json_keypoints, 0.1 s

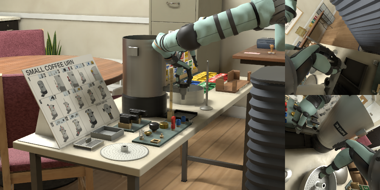R 517 -107 194, 0 0 -100, 76 65 0, 81, tips 13 -10 103, 18 89 104, 3 90 105. L 459 52 144, 0 0 -100, 45 89 0, 31, tips 13 -17 104, 20 -61 106, 5 -61 106. Base. Camera -259 1743 548, 46 -85 -24, -88 -48 0
{"right": {"points": [517.1, -107.1, 314.4, 478.6, -139.9, 194.6, 555.4, -74.9, 194.3], "thumb": [12.6, -10.4, 103.3], "index": [17.8, 89.0, 104.3], "middle": [3.4, 89.6, 105.3]}, "left": {"points": [459.4, 51.9, 263.6, 470.7, 74.2, 143.5, 447.7, 28.8, 143.7], "thumb": [13.1, -17.4, 104.4], "index": [20.2, -61.1, 105.6], "middle": [5.2, -60.7, 105.6]}, "base": [0.0, 0.0, 0.000]}

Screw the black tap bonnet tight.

{"right": {"points": [516.5, -106.7, 314.7, 478.2, -139.7, 194.8, 554.9, -74.6, 194.6], "thumb": [12.6, -10.3, 103.3]}, "left": {"points": [459.0, 51.4, 264.6, 470.8, 75.7, 144.8, 447.0, 28.4, 144.5], "thumb": [12.1, -16.4, 104.4], "index": [20.2, -63.1, 105.6], "middle": [5.2, -62.7, 105.6]}, "base": [0.1, 0.0, 0.000]}
